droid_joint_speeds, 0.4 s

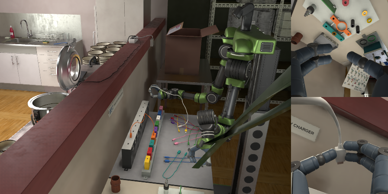R joints 24 5 82 92 -64 -42, 668 -301 292, 91 10 41, -12 -87 48, 11, tips 0 -13 126, 12 15 131, -12 15 130. L joints 62 10 123 -25 -99 -113, 293 656 293, 36 20 -91, -65 75 -9, 25, tips 0 22 129, 12 -20 131, -12 -20 131. Torso joints 717. Base. Camera 360 1747 1097, 15 -91 -39, -99 -17 1

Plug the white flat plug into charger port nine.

[-0.14, 0.12, -0.30, 0.01, 0.37, 1.00, 1.00, 0.000, 0.000, 0.000, 0.000, 0.000, 0.000, 0.000, 0.000, 0.000, 0.00, 0.00, 0.00, 0.00, 0.00, 0.00, 0.80, 0.000, 0.000, 0.000, 0.000, 0.000, 0.000, 0.000, 0.000, 0.000, 0.000, 0.000, 0.000, 0.000]
